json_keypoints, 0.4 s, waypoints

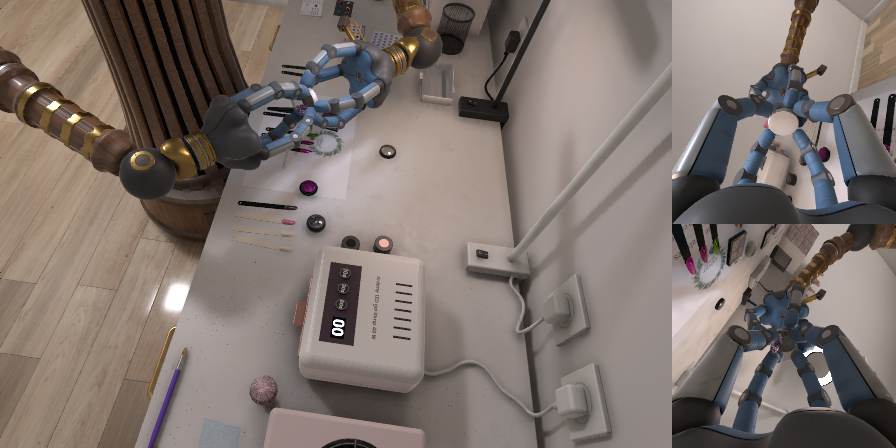R 634 -21 905, 0 100 0, 15 0 99, 32, tips 0 -24 181, 25 -1 180, 1 27 182, -26 2 181. L 635 12 906, 0 -100 0, -95 0 -30, 47, tips 0 33 179, 34 -1 178, 0 -34 179, -33 0 178. Camera 1131 -360 1442, -40 38 -84, 61 79 7
{"right": {"points": [634.2, -141.3, 905.1, 630.7, -21.3, 879.5, 638.3, -21.4, 931.1], "thumb": [0.0, -24.3, 181.0], "index": [25.5, -0.5, 180.3], "middle": [1.2, 27.4, 181.5], "ring": [-26.4, 2.3, 181.1]}, "left": {"points": [635.4, 131.9, 905.4, 603.4, 11.9, 895.3, 667.6, 11.9, 915.7], "thumb": [0.0, 33.3, 178.6], "index": [33.8, -0.5, 178.3], "middle": [0.1, -33.6, 178.9], "ring": [-33.4, -0.3, 178.4]}}

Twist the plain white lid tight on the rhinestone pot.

{"right": {"points": [634.3, -141.4, 905.1, 631.9, -21.3, 887.2, 637.3, -21.4, 923.3], "thumb": [0.0, -2.2, 169.0], "index": [-2.6, 0.5, 164.4], "middle": [0.2, -3.6, 164.5], "ring": [3.1, 0.3, 164.1]}, "left": {"points": [635.3, 130.6, 906.3, 613.8, 10.6, 899.6, 656.8, 10.6, 913.4], "thumb": [0.0, 24.9, 178.5], "index": [34.8, 0.5, 178.3], "middle": [0.1, -24.5, 178.9], "ring": [-23.2, -0.3, 178.5]}}
